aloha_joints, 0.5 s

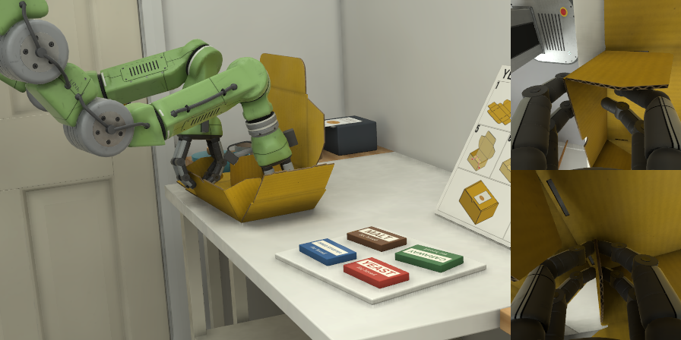R joints -15 10 15 79 143 107 83, 571 -82 23, 27 2 -96, 20 98 8, 0, tips 18 -7 146, 18 7 146, -18 8 147, -18 -6 146. L joints -10 -15 55 61 140 137 -39, 437 87 44, -14 -17 -97, 99 0 -14, 17, tips 19 16 145, 18 -17 146, -18 -18 146, -18 15 145. Torso joints 795. Base. Camera 11 -1593 467, 30 92 -23, 94 -33 -7
[-0.171, -0.262, 0.961, 1.069, 2.439, 2.397, -0.675, 0.13, 0.019, 0.016, 0.145, 0.018, -0.017, 0.146, -0.018, -0.018, 0.146, -0.018, 0.015, 0.145, -0.255, 0.176, 0.255, 1.376, 2.501, 1.864, 1.441, 0.00, 0.018, -0.007, 0.146, 0.018, 0.007, 0.146, -0.018, 0.008, 0.147, -0.018, -0.006, 0.146, 0.795, 0.000, 0.000, 0.000]

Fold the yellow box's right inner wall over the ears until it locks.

[-0.174, -0.328, 1.133, 1.054, 2.312, 2.573, -0.778, 0.25, 0.019, 0.023, 0.146, 0.018, -0.024, 0.146, -0.018, -0.024, 0.146, -0.018, 0.023, 0.146, -0.251, 0.187, 0.242, 1.356, 2.514, 1.847, 1.451, 0.00, 0.019, 0.002, 0.142, 0.018, -0.005, 0.141, -0.018, -0.006, 0.141, -0.018, 0.001, 0.143, 0.795, 0.000, 0.000, 0.000]
